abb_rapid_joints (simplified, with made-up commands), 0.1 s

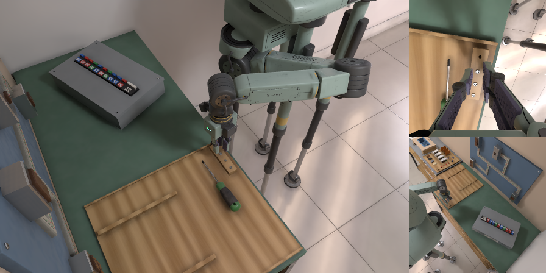R joints -117 105 69 141 64 92 56, 432 189 62, 0 0 -100, -99 -12 0, 17. Torso joints 561. Base. Camera 792 680 923, -32 -51 -80, -84 54 -1
MoveAbsJ [-117.3,104.9,68.6,140.6,64.0,91.5,56.4], v10, fine, tool0;
g_MoveTo 17.4;
Set_torso [560.6];
Set_base [0.0,0.0,0.0];

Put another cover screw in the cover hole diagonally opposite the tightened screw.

MoveAbsJ [-117.2,104.5,69.8,141.1,65.1,91.0,56.3], v50, fine, tool0;
